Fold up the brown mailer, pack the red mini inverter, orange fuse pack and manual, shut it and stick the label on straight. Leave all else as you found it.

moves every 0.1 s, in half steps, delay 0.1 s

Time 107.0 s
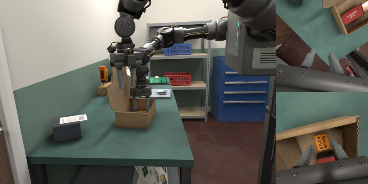C514 R498585511500600500597500477056e537488551 L485542435500600501585500553040e516450385

R518426547e515438553
R529458581
R537480601
R540492607
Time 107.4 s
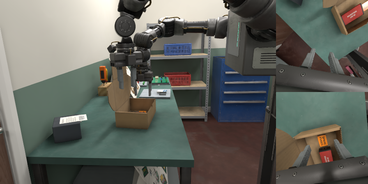C514 R502572523499600500597501477083e542479567 L485542434500600501585500553040e516450385

R538496608
R540498607e550490588
R541498605e555488586
R538498605e557492579
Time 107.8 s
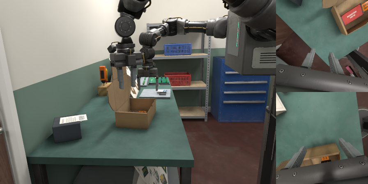C514 R511571546500600500597500477096e553477587 L485542435499600501585500553040e516450385

R540500607e560494573
R540500609
R541500608500498500500
R538500605
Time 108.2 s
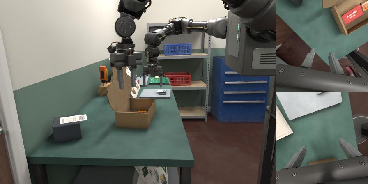C514 R519571568500600500597500477096e567476602 L485542435499600501585500553040e516450385

R538502605
R540502607
R540502607e564498543
R540502607e560494536
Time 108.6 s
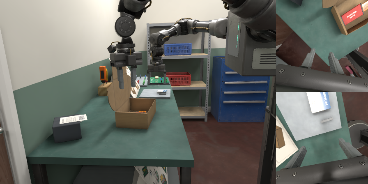C514 R528571591499600500597500478096e582477613 L485542435499600501585500553040e516450385

R538504605
R537514601
R533540585501498499500
R526560567
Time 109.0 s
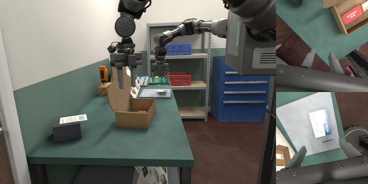C514 R536573612500600499597500478096e592479618 L486542435499600501585500553040e516450385

R514548540
hold
hold
hold
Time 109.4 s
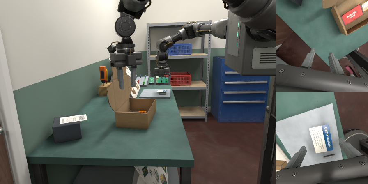C514 R539581619500600500598500478096e592483619 L485542435499600501585500553040e516450385

hold
hold
R499540501
R499574499499502501500
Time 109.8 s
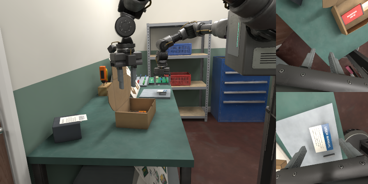C514 R538584619500600500598500478096e592484619 L486542435499600501585500553040e516450385

R500572497
R500546500e493534498
R500522500500500500500
hold
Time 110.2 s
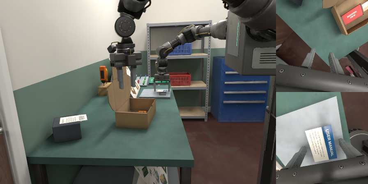C514 R538595619500600499597500477096e590491618 L485542435499600501585500553040e516450385

hold
R500500500500500500492
hold
hold
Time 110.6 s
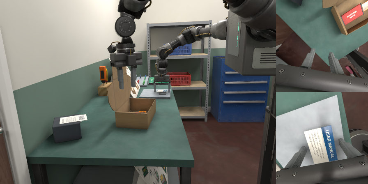C514 R538595619500600499597500477088e590491618 L485542435499600501585500553040e516450385

R501500499500500500492
hold
R500500500500500500492
hold
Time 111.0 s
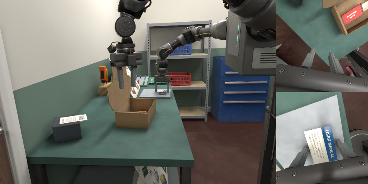C514 R538595619500600499597500477074e590491618 L485542435499600501585500553040e516450385

R500500500500500500492
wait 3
R500500500500500500492
hold
hold
R500470497
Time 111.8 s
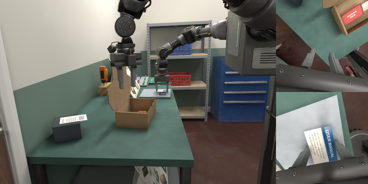C514 R538595619500600499597500477069e590491618 L485542435499600501585500553040e516450385

R497436491
R490412476
R486408457
R480422436
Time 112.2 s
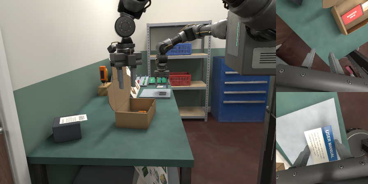C514 R537579614499600500597501477069e592483619 L486542435499600501585500553040e516450385

R471444422
R467470409e452482474
R465488398e442484467
R465496392
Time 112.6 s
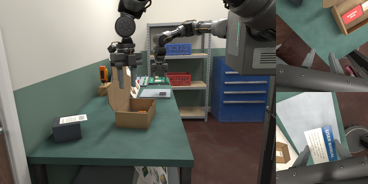C514 R530571596500600500597500477069e583479614 L485542435499600501585500553040e516450385

R463498391
R465498392
R463498391
R460498391
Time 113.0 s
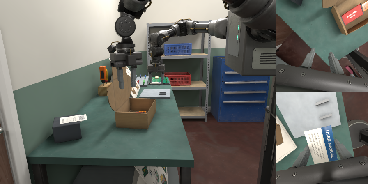C514 R523571576500600500597500477069e569479604 L485542435499600501585500553040e516450385

R463498391e429486427
R463498391e430478420
R462498392e436488420
R463500393e442500420
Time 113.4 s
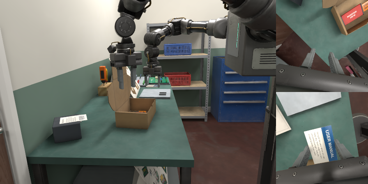C514 R515571553500600500597500477069e554477588 L485542435499600501585500553040e516450385

R465500392500502500500
R465500392
R465502392
R463502391
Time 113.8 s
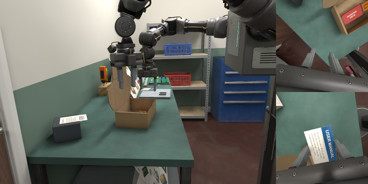C514 R507571530500600500597500476069e543478569 L485542435499600501585500553040e516450385

R463502393
R463502393e472506396
R465508398e477508391
R467528406
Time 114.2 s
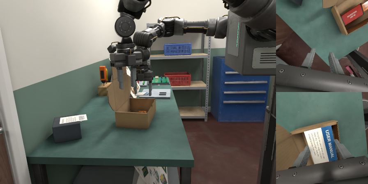C514 R498572505501600500597499476069e536481546 L485542435499600501585500553040e516450385

R474550422
R484566446
R488568467
R494562489
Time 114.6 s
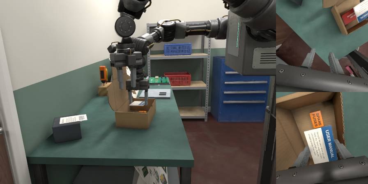C514 R493584492501600500597499476069e535491530 L485542434499600501585500553040e516450385

R499550499
R500528503
hold
hold
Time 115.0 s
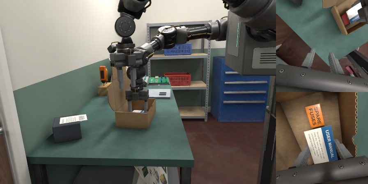C514 R493591492500600500597500476069e535496528 L485542435499600501585500553040e516450385

hold
R500500500500500500517 L497500506500504500505
L494498508500508500500
L494498511501510499500
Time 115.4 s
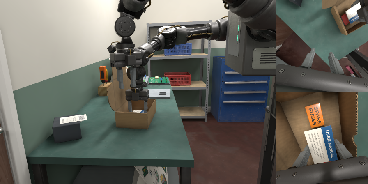C514 R493591492500600500597500477082e535496528 L485542435499600501586500550045e516450386

R500492500 L494498511503510500500
R500452500 L494498511501510501500
R501414501499498501460 L494498511501510501500
R506412506500490500460 L494498511501508499500
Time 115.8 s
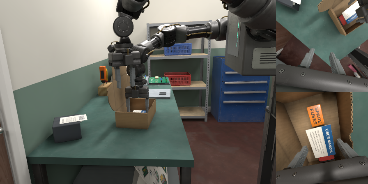C514 R493582492499600500597501477086e535489531 L483541438500600502590500544045e515450387

R510438510500480500460 L496498513501508499500
R513462510500470500500 L494498511503510500500
R513478513501464501500 L493498510501510501500
R514484514503462500500 L493498510501510501500
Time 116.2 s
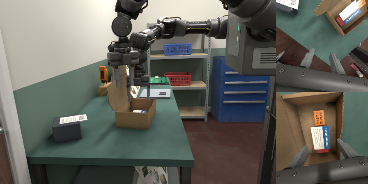C514 R495572494499600500600501497074e535481536 L482541440500600503593499538045e515450389

R515484516503462500471 L494498511501510499500
R515484516501460501500 L496498510501508499500
R515484513501460501500 L494498511501508501500
R515484516501462501500 L494498511501510501500
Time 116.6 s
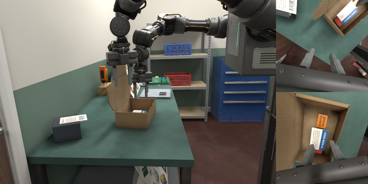C514 R499568497497600501596502529045e536476540 L481541443500600504595498531045e514450391

R514484514500462500500 L494498511503510500500
R514484514500460500500 L494498511501508499500
R514484514501460501500 L494498511501508499500
R517484514501460501500e507472516 L494498511501510501500
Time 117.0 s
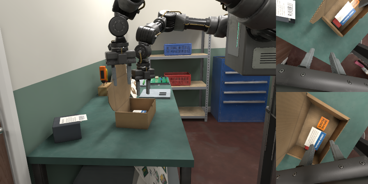C514 R502565500496600501585503552045e537472545 L480540445501600505597497525045e514450394

R515484516501462501500e508470517 L494498511501510501500
R515482513501462501500 L494498511503510500500
R515484513501462501500 L494498508501510499500
R514484514501462501500 L494498508501508499500
